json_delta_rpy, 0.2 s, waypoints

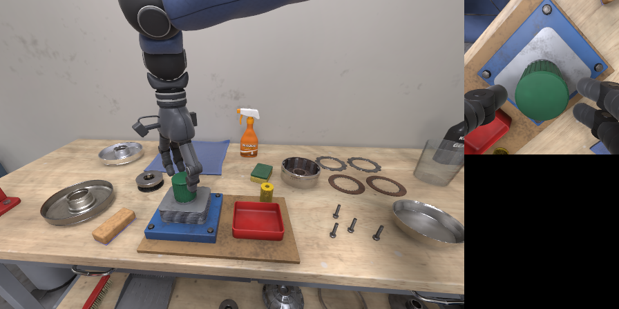R 532 163 160, 0 0 -100, 74 67 0, 71, tips 0 -48 176, 15 46 178, -15 46 178. Camera 146 6 432, 88 7 -47, 8 -100 0

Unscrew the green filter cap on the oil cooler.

{"arm": {"position": {"x": 0.0, "y": 0.1, "z": -16.0}, "rotation": {"roll": 0.2, "pitch": 0.0, "yaw": 0.0}, "grip": 0.39, "thumb": {"thumb_x": 0.0, "thumb_y": 11.0, "thumb_z": -1.0}, "index": {"index_x": 0.0, "index_y": -9.0, "index_z": -1.0}, "middle": {"middle_x": 0.0, "middle_y": -9.0, "middle_z": -1.0}}}
